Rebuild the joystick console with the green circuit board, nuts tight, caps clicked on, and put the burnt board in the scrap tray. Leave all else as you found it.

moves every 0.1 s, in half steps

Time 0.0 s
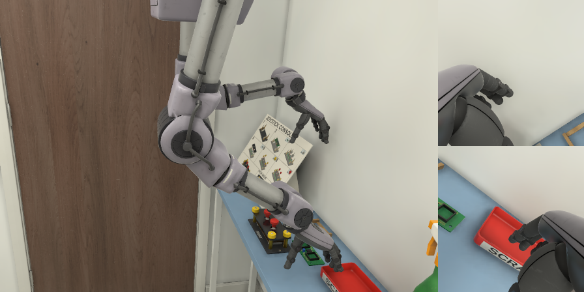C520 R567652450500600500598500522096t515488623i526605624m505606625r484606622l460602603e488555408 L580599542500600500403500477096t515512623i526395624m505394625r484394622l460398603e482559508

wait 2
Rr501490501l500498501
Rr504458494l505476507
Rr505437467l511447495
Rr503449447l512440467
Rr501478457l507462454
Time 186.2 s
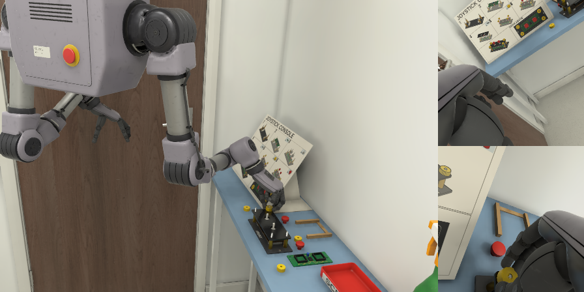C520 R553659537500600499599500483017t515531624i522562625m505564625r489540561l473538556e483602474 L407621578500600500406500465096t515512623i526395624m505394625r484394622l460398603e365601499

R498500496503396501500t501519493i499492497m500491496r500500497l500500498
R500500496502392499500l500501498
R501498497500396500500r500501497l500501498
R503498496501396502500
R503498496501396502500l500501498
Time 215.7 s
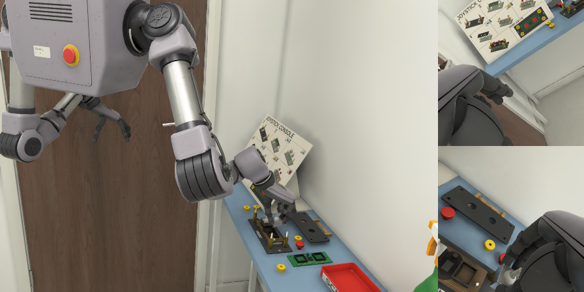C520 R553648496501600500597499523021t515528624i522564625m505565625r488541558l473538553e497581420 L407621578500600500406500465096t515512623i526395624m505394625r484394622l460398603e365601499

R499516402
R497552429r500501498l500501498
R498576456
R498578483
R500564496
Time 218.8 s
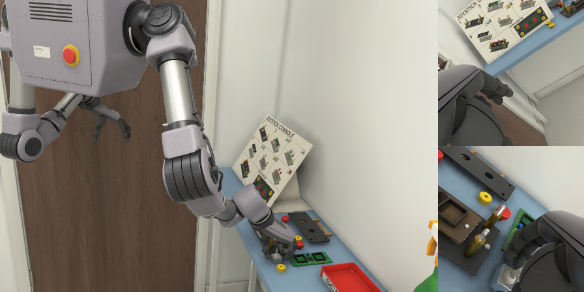C520 R553670482500600500597500523037t515521624i523573626m505573625r489540565l473538559e491580417 L407621578500600500406500465096t515512623i526395624m505394625r484394622l460398603e365601499

R500456500
R501434511
R498428530
R494440562
R492464594
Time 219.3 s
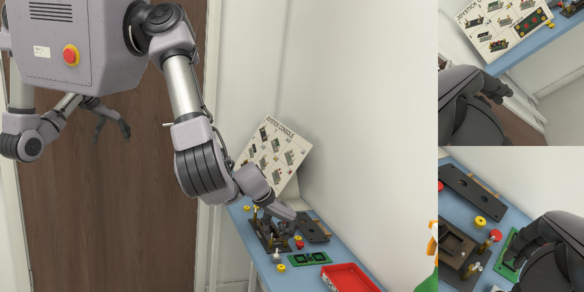C520 R552654489501600500597499523037t515521624i523573626m505573625r489540566l473538559e496576413 L407621577500600500406500465096t515512623i526395624m505394625r484394622l460398603e365601499

R491484617
R490496624498500501500
R492508615498500501500
R493522600
R495536568
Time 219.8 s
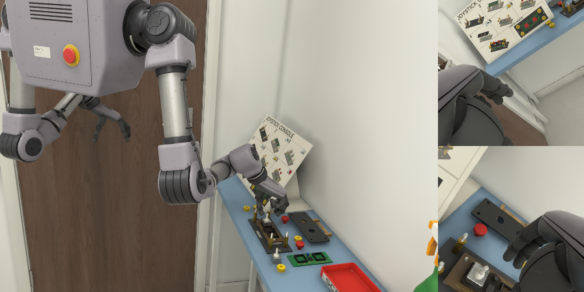C520 R550655520500600500597500523037t515521624i523573626m505573625r489540566l473538559e484597444 L407621578500600500406500465096t515512623i526395624m505394625r484394622l460398603e366601499

R498546530
R500546504
R500536496
R499522498
R500510500
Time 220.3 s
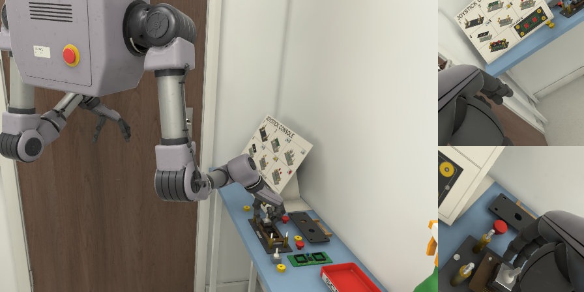C520 R550665524500600500597500523037t515521624i523573626m505573625r489540566l473538559e482600451 L407621578500600500406500465096t515512623i526395624m505394625r484394622l460398603e365601499

hold
hold
hold
Rt500503500i500495500m500496500
Rt500505500i499494500m500495500
Rt500505500i499494500m500495500
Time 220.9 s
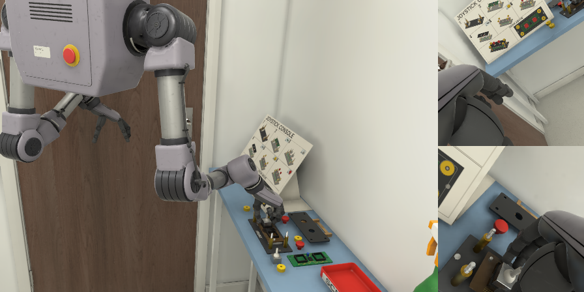C520 R550665524500600500597500523029t515524624i522568626m505569625r489540566l473538559e482600451 L407621578500600500406500465096t515512623i526395624m505394625r484394622l460398603e365601499

Rt500504500i499493500m500495500
Rt500504500i499493500m500495500
Rt500504500i500498499m500495500
Rt500501500i500496499m500499500
Rt501507498i499494498m500497498r500500499
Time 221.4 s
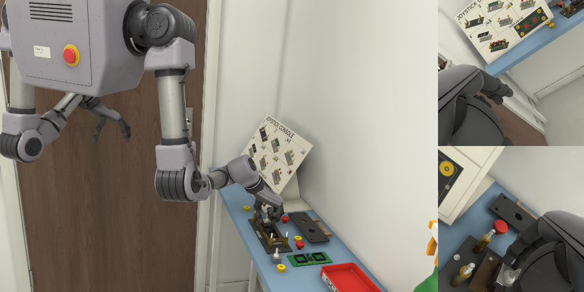C520 R550665524500600500597500523024t515527625i522565626m505565626r489540566l473538559e482600451 L407621578500600500406500465096t515512623i526395624m505394625r484394622l460398603e365601499

Rt501512497i499490498m500494497r500500497l500500498
Rt502516496i499489497m500492497
R499494498m500493497r500500497l500500497
R499478498r500500497
R499458503t501514496l500500498
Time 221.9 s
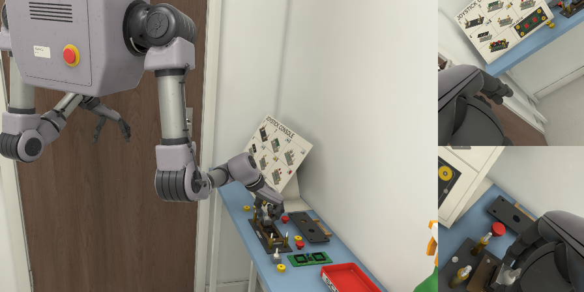C520 R550661524500600500597500522021t515528624i522564626m505564625r489540561l473538556e482599450 L407621578500600500406500465096t515512623i526395624m505394625r484394622l460398603e365601499

R497440508m500494498r500500497l500500498
R492434529
R484440560t502515496r500501497l500501498
R479466585
R475500596
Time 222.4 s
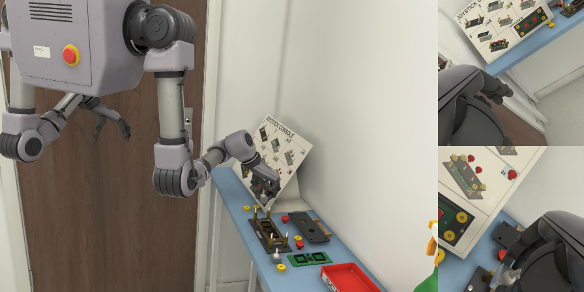C520 R546648538500600500597500522021t514528624i522564626m505564625r488541557l473538553e479602460 L407621578500600500406500465096t515512623i526395624m505394625r484394622l460398603e365601499

R477536582r500501499l500501498
R485566553
R494576523
R498570505r500501499l500501499
R500556500
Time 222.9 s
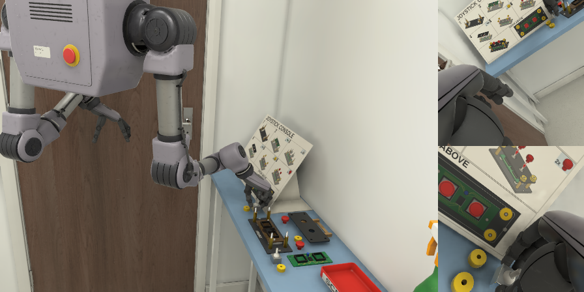C520 R543665548500600499597500522021t515528624i522564626m505564625r488542556l472540551e476603475 L407621578500600500406500465096t515512623i526395624m505394625r484394622l460398603e366601499

R499540498
R501524497
hold
hold
hold
Rt502511497i499493498m500495498
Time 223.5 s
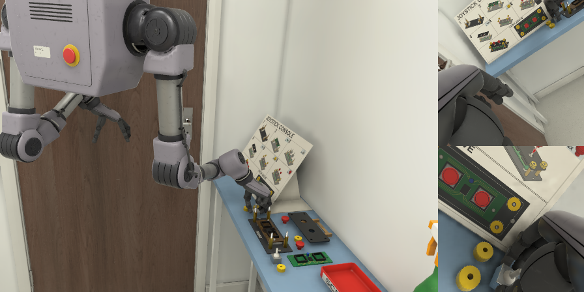C520 R543670548500600500597500523021t515528624i522564626m505564625r488543556l472540551e476603475 L407621578500600500406500465096t515512623i526395624m505394625r484394622l460398603e365601499

Rt501504499i500498499m500498499
Rt500499500i500501500m500501500
hold
Rt500499500i500501500m500501500
Ri500501500m500501500
Rt500497500i500503500m500503500
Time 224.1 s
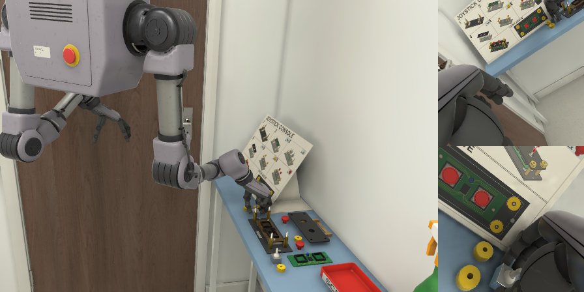C520 R543670548500600500597500523025t515526624i522566626m505566625r488543556l472540551e476603475 L407621578500600500406500465096t515512623i526395624m505394625r484394622l460398603e365601499

Rt500495500i501507500m500505500r500499503l500499502
Rt500496500i501506500r500499505l501498505
Rt500499500i500503499r500499505l501498506
Rr500499506l500499505
Rr500499505l500500504
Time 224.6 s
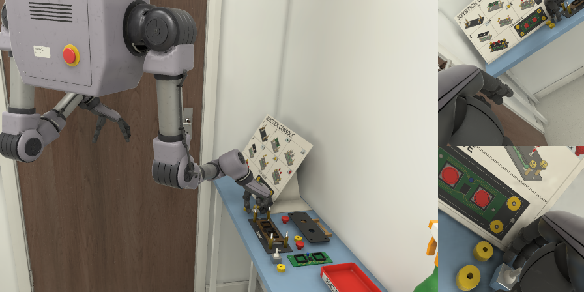C520 R543670548500600500597500523034t515522624i523571625m505571625r488541562l473538557e476603475 L407621578500600500406500465096t515512623i526395624m505394625r484394622l460398603e365601499

Rr500499504
hold
hold
R500472500t500496500i500504500m500504500
R500442500500496500500t500493500i501507500m500508500
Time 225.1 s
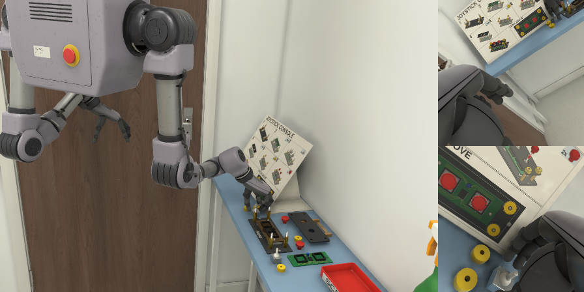C520 R543665548500600500597500523038t515521624i523574625m505573625r489540566l473538559e476603475 L407621578500600500406500465096t515512623i526395624m505394625r484394622l460398603e365601499

R502432495500476500500t500490500i501510500m500510500
R503434485500454500500t500489500i501510500m500511500
R507448469500444500500t500489500i501510500m500511500
R511460460500440500500m500507500
R512474458500438500500
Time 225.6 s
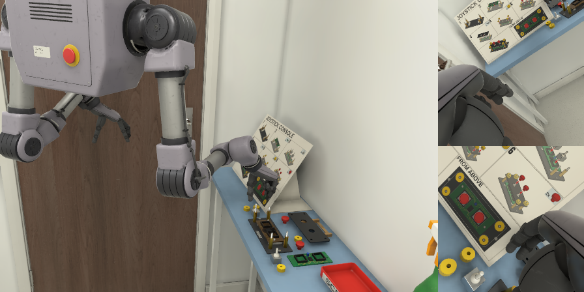C520 R545651541501600500577500564067t515506624i524588625m505588625r489540566l473538559e481601459 L407621578500600500406500465096t515512623i526395624m505394625r484394622l460398603e365601499

R511484456501436502500
R510494454501438502500
R511500452501438502500
R513504451501438502500
R514508452501438502500
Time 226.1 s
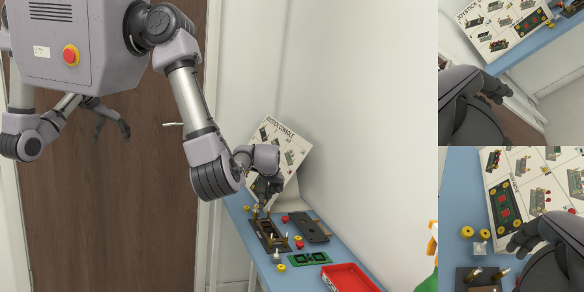C520 R547650529501600500528500596068t515505624i524588625m505588625r489540566l473538559e503588435 L407621578500600500406500465096t515512623i526395624m505394625r484394622l460398603e365601499

R514518452501438502500
R511532456501440502500
R511546465500444500500
R509552478500454500500
R503544492501474502500
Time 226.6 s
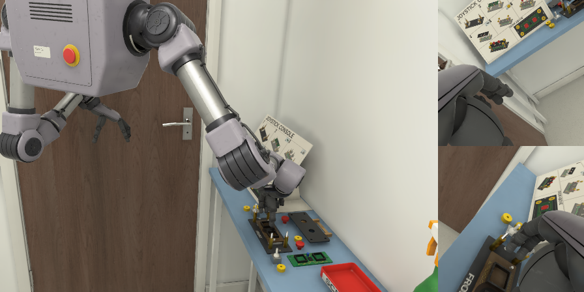C520 R550661520501600501479499598068t515505624i524588625m505588625r489540566l473538559e518579433 L407621578500600500406500465096t515512623i526395624m505394625r484394622l460398603e365601499

R501532497
R501516497
R502504499
hold
R500502500500500500500
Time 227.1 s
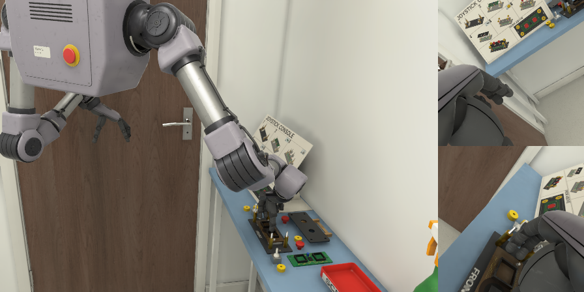C520 R550664520500600501477499597068t515505624i524588625m505588625r489540566l473538559e517581435 L407621578500600500406500465096t515512623i526395624m505394625r484394622l460398603e365601499

hold
R500500500
hold
R500502500
R500506500
R500510500
R500510500
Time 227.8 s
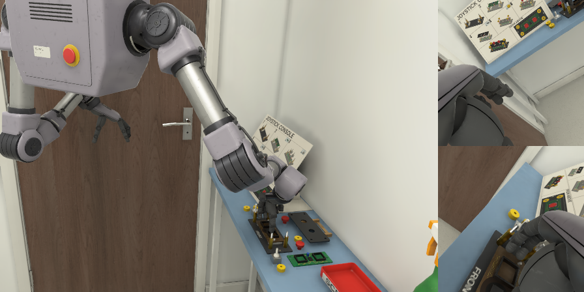C520 R550665520500600501477499597068t515505624i524588625m505588625r489540566l473538559e516582436 L407621578500600500406500465096t515512623i526395624m505394625r484394622l460398603e365601499

R500510500
R500508500
R500508500
R501508502
R500500500
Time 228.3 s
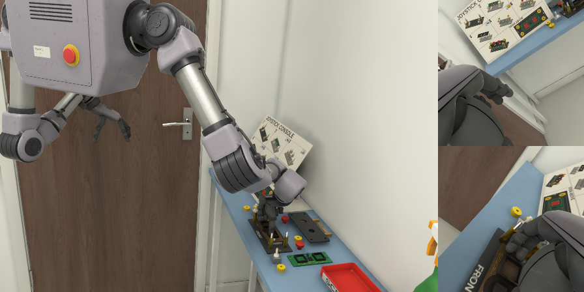C520 R550667520500600501477499597069t515504624i524588625m505588625r489540566l473538559e515583437 L407621578500600500406500465096t515512623i526395624m505394625r484394622l460398603e365601499

Rm500501500
hold
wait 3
Rt500501500i500498500m500499500
R500502500t500505500i499494500m500495500
hold
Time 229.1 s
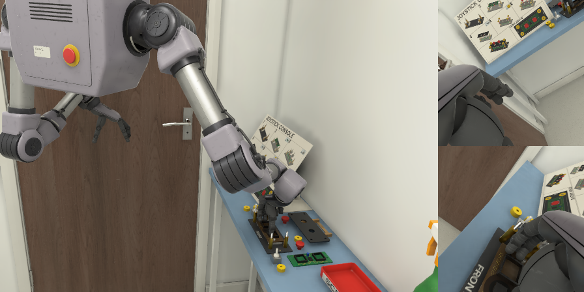C520 R550667520500600501477499597065t515506624i524584625m505586625r489540566l473538559e515583437 L407621578500600500406500465096t515512623i526395624m505394625r484394622l460398603e365601499

Rt500505500i499494500m500495500
Rt500505500i500499500m500495500
Rt500505500m500495500
Rt500501500i500499500m500500501
Rt500505500i500496500m500499500
Rt501510500i500494500m500497499r500500497l500500498
Rt501512500i500494500m500495499
Rr500500497l500500497
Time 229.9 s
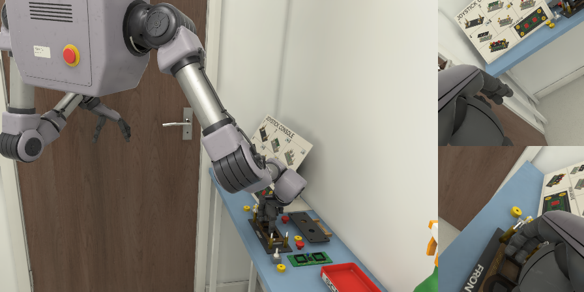C520 R550667520500600501477499597059t515509624i524582625m505583625r489540563l473538557e515583437 L407621578500600500406500465096t515512623i526395624m505394625r484394622l460398603e365601499

Ri499493500r500500497
Rm500494499l500500498
Rr500500497l500500498
hold
Rt501512499m500495499r500501497l500501498
R500496500
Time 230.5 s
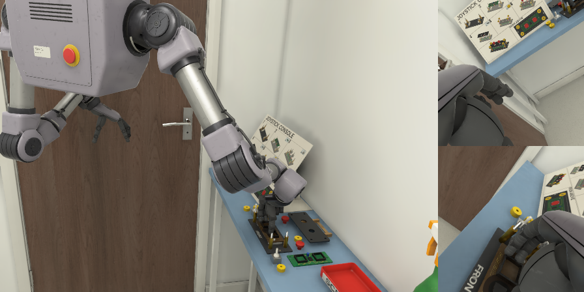C520 R550667520500600501477499597058t515509625i524582626m505582625r488541559l473538554e515583437 L407621578500600500406500465096t515512623i526395624m505394625r484394622l460398603e365601499

R500492500
R500488500r500501498l500501498
R500482500
R502470499499510498500
R503456496499522498500
